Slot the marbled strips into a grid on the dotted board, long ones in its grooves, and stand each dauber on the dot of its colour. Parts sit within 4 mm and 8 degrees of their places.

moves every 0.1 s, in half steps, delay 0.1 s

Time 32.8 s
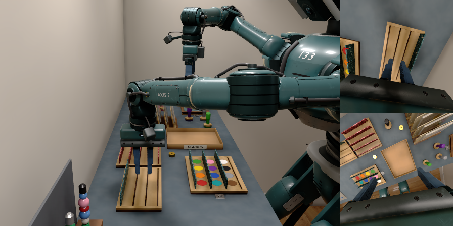C519 R518559513500600500516500599110e558506576 L481603431501600499400501498020e534534380

L458502488
L479502495
hold
L498500500
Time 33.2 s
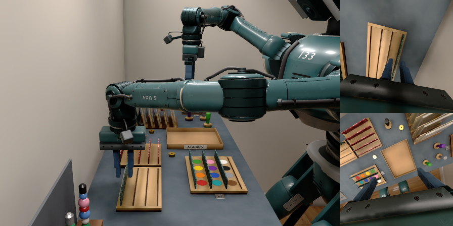C519 R518559513500600500516500599110e558506576 L471604428501600499400501499020e532537387

hold
L500502500
L500516500
L500530500
L498536500502500500500
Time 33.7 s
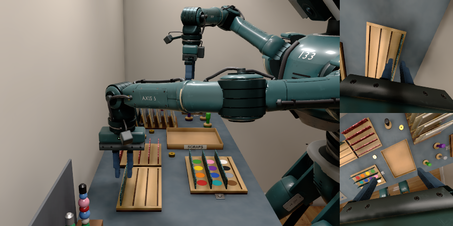C519 R518559513500600500516500599110e558506576 L471605428500600499400500498020e532538387

L498532500e501508504
L498518500e502500502
Le502502500
hold
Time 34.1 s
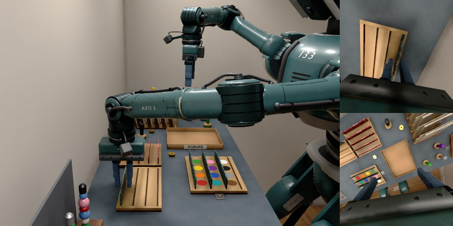C519 R518559513500600500516500599110e558505576 L471611428500600500400500498020e532540388

L500500500500498500480
hold
hold
hold
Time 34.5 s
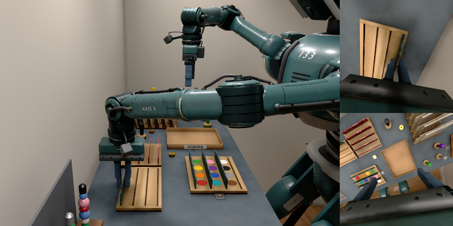C519 R518559513500600500516500599110e558506576 L471612428500600500400500498007e532540388

hold
hold
L500466500
L506436501
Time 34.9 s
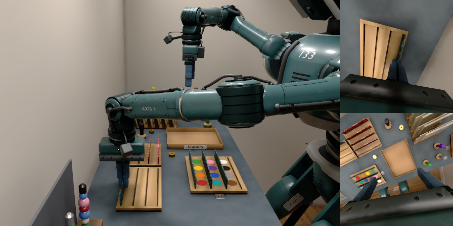C519 R518559513500600500516500599110e558506576 L471611428501600500400501498002e532540388

L536436509
L572458517e520466448
L593476522502502500500e524470444
L599488523e523476452
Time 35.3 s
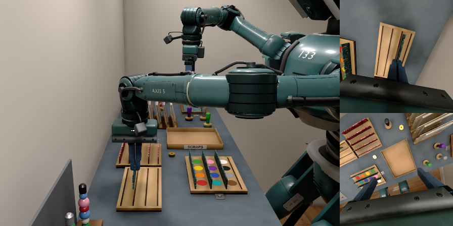C519 R518559513500600500516500599110e558506576 L481599431499600500400499498002e534533381

L603494524502500498500
L603494526
L601494527
L601494527502500498500
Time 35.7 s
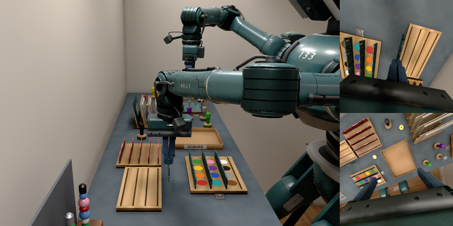C519 R518559513500600500516500599110e558506576 L503597436500600501400500498002e539529371

L603494526e511486482
L603494524502500500500e508486489
L601494525e503490495
L601494527502500498500e499490504
